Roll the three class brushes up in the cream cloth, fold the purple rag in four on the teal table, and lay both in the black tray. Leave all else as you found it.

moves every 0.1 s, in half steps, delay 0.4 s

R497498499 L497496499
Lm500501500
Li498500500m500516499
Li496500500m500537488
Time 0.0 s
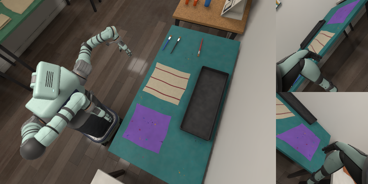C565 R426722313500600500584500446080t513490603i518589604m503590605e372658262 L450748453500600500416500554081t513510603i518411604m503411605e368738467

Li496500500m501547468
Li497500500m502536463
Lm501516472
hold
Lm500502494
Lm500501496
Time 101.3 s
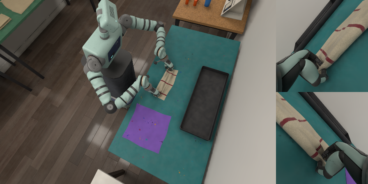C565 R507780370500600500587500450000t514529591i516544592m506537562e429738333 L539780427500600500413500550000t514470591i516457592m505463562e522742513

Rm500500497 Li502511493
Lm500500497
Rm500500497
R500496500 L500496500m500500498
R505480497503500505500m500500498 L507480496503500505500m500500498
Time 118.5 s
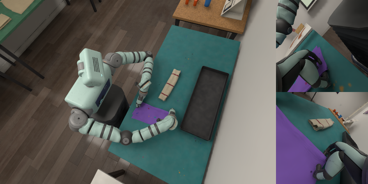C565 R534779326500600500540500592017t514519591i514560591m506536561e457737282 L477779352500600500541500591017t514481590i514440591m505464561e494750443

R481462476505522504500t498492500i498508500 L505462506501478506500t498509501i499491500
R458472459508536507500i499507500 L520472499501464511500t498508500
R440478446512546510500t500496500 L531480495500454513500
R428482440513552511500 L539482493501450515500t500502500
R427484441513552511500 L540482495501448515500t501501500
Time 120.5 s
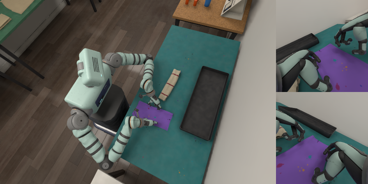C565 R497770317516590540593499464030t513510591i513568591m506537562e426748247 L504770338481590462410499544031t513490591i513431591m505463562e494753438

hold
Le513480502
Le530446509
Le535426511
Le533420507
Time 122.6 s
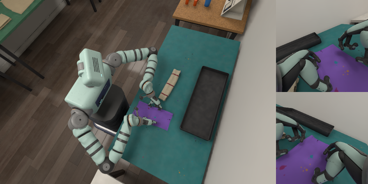C565 R496770318518590540591500460030t513510591i513568591m506537562e430736244 L505770337482590460409500540031t513490591i513431592m505463562e503733438

hold
R496524505 L496522502
R494548505 L493546504
R496546502 L495546503
R496532502 L498532501502498499500
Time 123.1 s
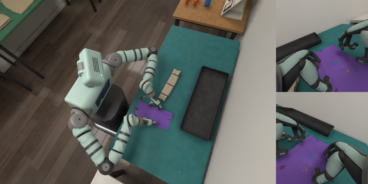C565 R496770318518590540592500460030t513510591i513568591m506537562e432730243 L505770337482590460409500540031t513490591i513431591m505463562e503733438

R496514502 L497514499
R497504499 L496502500500500500500
Rt499506500i500495500 Lt500495500i500505500
Rt499505500
Rt499505500 L500502500t500495500i500505500
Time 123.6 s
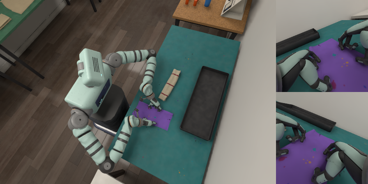C565 R495780318518590541592500460029t514511591i513568591m506537562e430737244 L504780338483590460408500540031t513490591i513432591m505463562e501739439

Ri500495501 Lt500496500i501505501
Li501505501
Rt499502500i501495501
Rt498497500i500495500 Lt499498500i500505500
Ri500495500 Lt499498500i500505500
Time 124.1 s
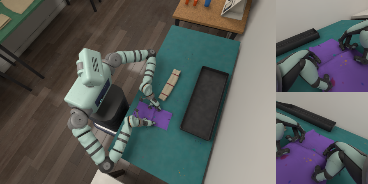C565 R495780318518590541592500460023t515515591i513564591m506537562e430737244 L504780338483590460408500540024t514486591i513436591m505463562e501739439

Ri500495500 Lt499497500i500505500
Ri501496501 Lt499496500i500505500
Ri501496501 Lt500495500i501505500
Ri501496500 Lt500495500
Ri500495500 Lt500495500i500505500
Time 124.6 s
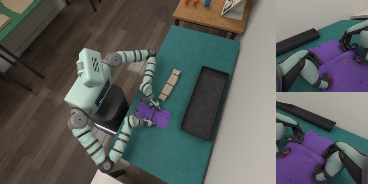C565 R496780318518590540592500460019t514515590i514556591m506537562e430738244 L504780338483590460408500540018t515483590i514443591m505463562e501739439

Ri500495500 Lt500496500
Ri500495500 Lt500496500i500505500
Ri501495500 Lt500496500i501505500
Ri501496500 Lt500496500i501505500
Ri501496500 Lt500496500i501505500
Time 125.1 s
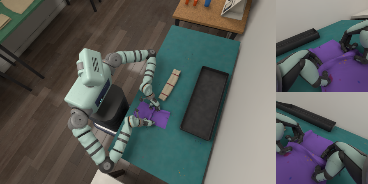C565 R496780318518590541592500460016t514515590i515550591m506537562e430737244 L504780338483590460408500540009t515478590i515449591m505464562e501739439

Ri500496500 Lt499496500i500505500
Ri500496499 Lt499495500i500505499
Ri500496499 Lt499497498i500503498
Rt499503500i501497498m500500499 Lt500491496i502508496m500500498
Rt499508499i501494496m500500497 Lt501487494i503511493m500500497
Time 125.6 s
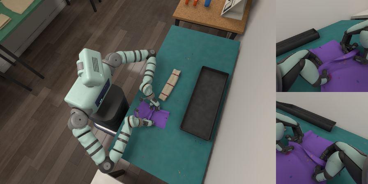C565 R496780318518590541592500460013t515515590i517543591m506537562e430737244 L504780338483590460408500540003t515474591i516454592m505464562e501739439

Rt500512498i502491494 Lt501487494i502511493
Rt500512498i502491494m500500497 L498500501t501488494i501510493m500500497
Rt500510497m500500497
Rt500509497 Lm500500497
Rt499509496m500500497
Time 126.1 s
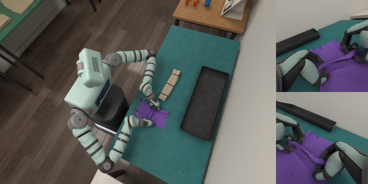C565 R495780318518590541592500460006t515519590i517537589m506537561e430738244 L504780338483590460408500540000t515471590i517458591m505463559e501740439

Rt499509495i502491494 Lm500500498
Rt499509495m500500498 Lm500500498
R493484504501500506500m500500498 L491482505504500507500
R480452508507500517500t499509495m500500498 L479450511507500519500m500499498
R469426514513500525500m500500498e517432489 L469426514510500524500
R464418517512500528500t499510494m500501498 L464420514511500526500
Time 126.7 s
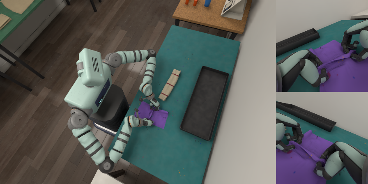C565 R495780318518590541592500460000t516525591i517538589m506537556e430738245 L504780338483590460408500540000t515470590i516458591m505463555e501740439

R463418515512500528500 L464420514512500528500
R464420514512498528500 L465420516514500527500
R469426514511498526500t500510494 L469426514513500525500
R476438510508500520500 L476438510508502520500
R485450506507500514500 L485448506506502515500
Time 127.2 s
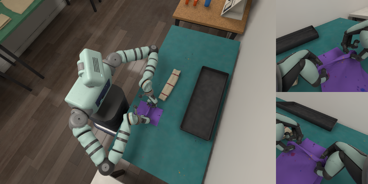C565 R488765321501588548589520460000t516526591i517538590m506538553e433725243 L497765341466588467410480539000t515470590i516458591m505462553e505728438

R490460503506500511500 L490458503506500511500
R501472497 L502472499504500507500
R514484493500498500500 L514484493500500500500
R528498488497498495500 L528498488497500495500
R538512482495500491500 L538510482495500491500
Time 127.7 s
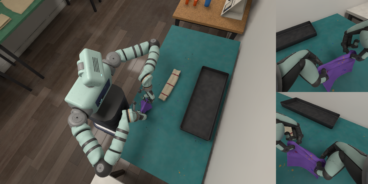C565 R482748324485582555584540463000t516526591i517538590m506538553e435709242 L490748344450583474416460537000t515470590i516458591m505462553e507712437

R545518479495502487500 L545518479494500488500
R547518478494500485500 L547520478494500485500
R547518478493500486500 L547518478494500485500
R547520478493500486500 L547518478493500486500
R547524478493500483500 L548524479492500484500
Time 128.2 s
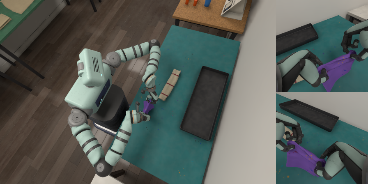C565 R489748321487584553585537463000t516526591i517538590m506538553e435708243 L498748340452584473415463537000t515470590i516458591m505462553e508711435

R547530478493502481500 L548530479491500482500
R547536478493502481500 L548534479493498481500
R547540478492500480500 L547540478492498480500
R545544479493500481500 L545544479490500480500
R542548480493500483500 L542548480492500484500
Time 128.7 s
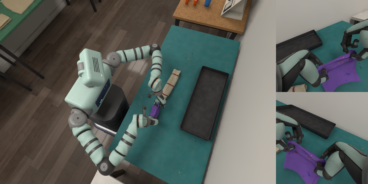C565 R504755315499588548589522461000t516526591i517538590m506538553e436716244 L512755334464588468411478539000t515470590i516458591m505462553e508718432

R538552482494500485500 L538552482494500488500
R535552484496502488500 L535554484494500489500
R531548486496502493500 L529548487495498491500
R525542487 L526540489
R516528492 L518528491
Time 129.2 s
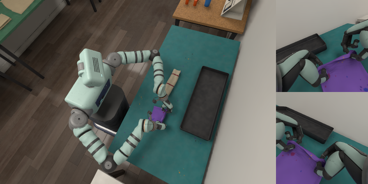C565 R517768309513590542592505461000t516526591i517538590m506538553e437727246 L526768328478590462409494540000t515470590i516458591m505462553e507730429

R505510497501500497500 L507510496499500498500
L498500501
hold
hold
L500498500
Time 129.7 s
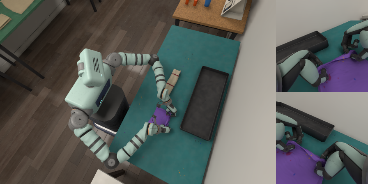C565 R525779306517590540592501460000t516526591i517538590m506538553e438735250 L533779325482590460408499540000t515470590i516458591m505462553e505739426

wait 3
Rt500509495
Rt499506497i501498497m500500502 Lt501494497i501504497m500500502
Rt498499499i498511501m500499505 Lt500503500i499492500m500501504
Rt498494501i498517502m500497507 Lt499510501i498484501m500502507
Rt498492501i497521502m499499507 Lt499511501i498483501m500501507
Rt499492501 Lt499511501
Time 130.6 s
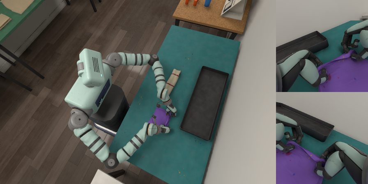C565 R525779305518590540592500460000t516526591i517538590m506538553e437736250 L533779325482590460408500540000t515470590i516458591m505462553e505739426

Rt499495499i499507500m500501503 Lt499508500i499496500m500499503
Ri500501500 Lt499504500
R497494499m500500501 L499494503t500499500
R492480489t500501500 L505480513
R486464473t500499500i500502500 L508464525t500502500i500496500
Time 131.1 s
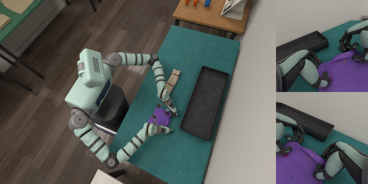C565 R525779305517590540592500460017t514518591i514560591m505537561e437736250 L533779325482590460408500540017t514481591i514440592m505464561e505739426

R481460463498500501500 L504460529504500498500t497508500i499491499
R475464452495500503500 L496464527507502496500
R467474436488498504500 L487472523511502494500t499505500i499494500
R462480423485498506500 L477480521514502493500t501502500
R458482416484498508500 L472482519517504493500
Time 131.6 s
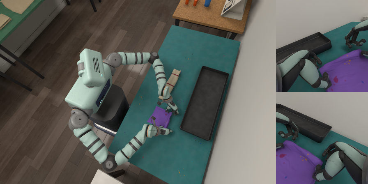C565 R523774301518590540592500460019t514517590i514561591m505537562e435733247 L535774329483590460408500540021t514484591i514438592m505463562e506736428

R456484417482498509500 L471482518517504493500
R456484417481498507500 L469484518518504491500
R458482416481498507500 L472482519518504491500
R459482418484500508500 L472484519517504493500
R459484418484500508500e458466484 L472484519517504493500
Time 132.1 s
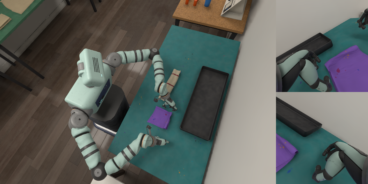C565 R514769281513595529592500461021t514516590i514562591m505537562e425725237 L530768335487595472409500542031t513490591i513431592m505463562e506730432

R457484418482498509500 L470484520516502492500
R457484418481498507500 L470482520516502492500
R459484418483500507500 L472482519517504493500
R462484423486500507500 L473484518517504493500
R476490454489500506500 L483490511511502494500
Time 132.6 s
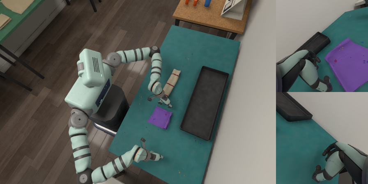C565 R502765256505599513593500462021t514516590i514562591m505537562e410715230 L523765341494599488411501545031t513490591i513431592m505463562e508724432

R491494487
L499498503
hold
hold
hold
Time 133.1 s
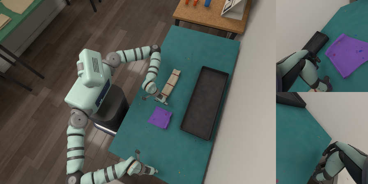C565 R493762238500600501593500463021t514516590i514562591m505537562e400709228 L517762345501600500412501547031t513490591i513431592m505463562e509718431

hold
R500498504
hold
R497496504
hold
hold
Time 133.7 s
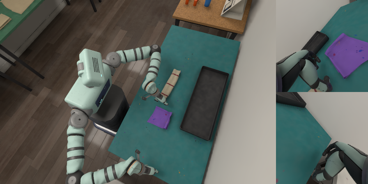C565 R494762238500600500593500463021t514516590i514562591m505537562e400709228 L517762345500600500412500547031t513490591i513431592m505463562e509718430

B500502500
B500510499
B501520499
B502531498
B502540498
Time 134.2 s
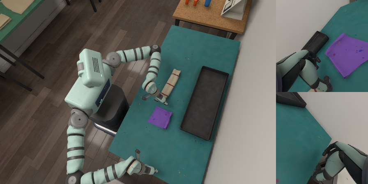C565 R493762238500600500593500463021t514516590i514562591m505537562e400709228 L517762345500600500412500547031t513490591i513431592m505463562e509718430

B502548497
R499496503 B502555497
B502560497
B503563496
B503565496
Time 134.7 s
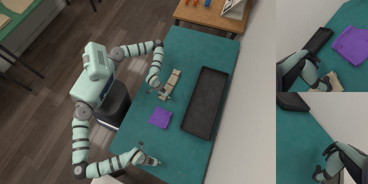C565 R500762252500600500593500462021t514516590i514562591m505537562e405709240 L524762359500600500412500548031t513490591i513431592m505463562e515718442

B503565496
B503563497
B503559497
B502554497
B502547497
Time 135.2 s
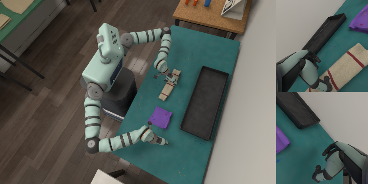C565 R513762281500600500592500461021t514516590i514562591m505537562e418709270 L539762388500600500413500549031t513490591i513431592m505463562e531718470

B502539498
B501530498
B501520499
B500509500
hold
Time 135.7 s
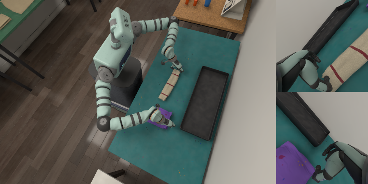C565 R526762307500600500592500460021t514516590i514562591m505537562e431709298 L553762414500600500414500550031t513490591i513431592m505463562e546718497

hold
hold
hold
hold
hold
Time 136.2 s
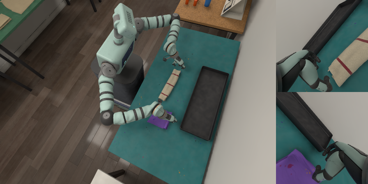C565 R529762313500600500591500460021t514516590i514562591m505537562e434709306 L556762419500600500414500550031t513490591i513431592m505463562e551718505

hold
hold
R497518515
R495540530
R496546522
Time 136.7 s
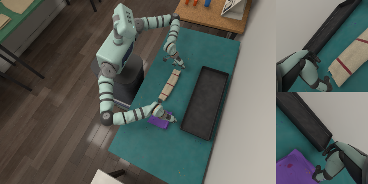C565 R529762313500600500591500460021t514516590i514562591m505537562e435709306 L556762419500600500414500550031t513490591i513431592m505463562e551718505

R497546511
R497542504
R499538503
R498532501
R498522501
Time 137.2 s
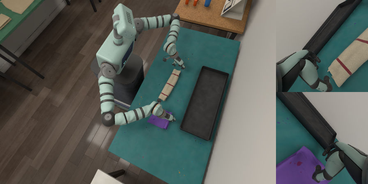C565 R528771317500600500591500460021t514516590i514562591m505537562e435713306 L556762419500600500414500550031t513490591i513431592m505463562e551718505

R498510501
hold
Rt500502501i500497500
R498500501t500504501i500495500
hold
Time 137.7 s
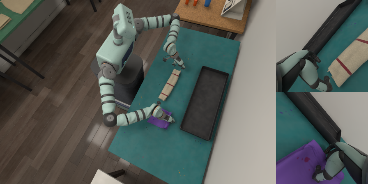C565 R528780317500600500591500460021t514516590i514562591m505537562e436718306 L556762419500600500414500550031t513490591i513431592m505463562e551718505

Rt501504500i501495500
Ri501495500
Rt501503500i501495500
Ri500495500
Rt500503501i500495500
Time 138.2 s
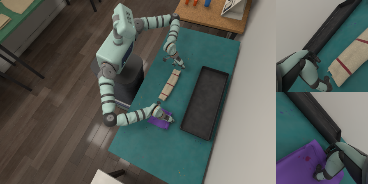C565 R528780317500600500591500460016t513519590i514558591m505537562e437718307 L556762419500600500414500550031t513490591i513431592m505463562e551718505

Rt500504501i500495500
Rt501504501i501495500
Rt501504501i501495500
Rt501504501i501494500
Rt500499500i500494499
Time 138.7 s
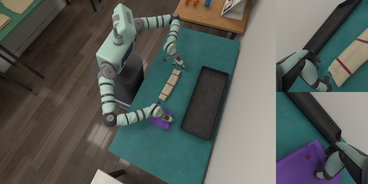C565 R528780317500600500591500460009t514522590i515551592m505537562e437718307 L556762419500600500414500550031t513490591i513431592m505463562e551718505

Ri500494498
Rt501500500i500498499
Rt501506499i501495497m500500499
Rt501510497i502491494m500500497
Rt501512495i502489492
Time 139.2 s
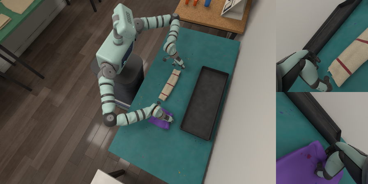C565 R528780317500600500591500460004t514524590i515546593m505537562e437718307 L556762419500600500414500550031t513490591i513431592m505463562e551718505

Rt501511495i502490493m500500497
Rt501511496i502491495m500500498
Ri501491495m500500498
Rt501511496m500500498
Rt501512495i502490494m500500498
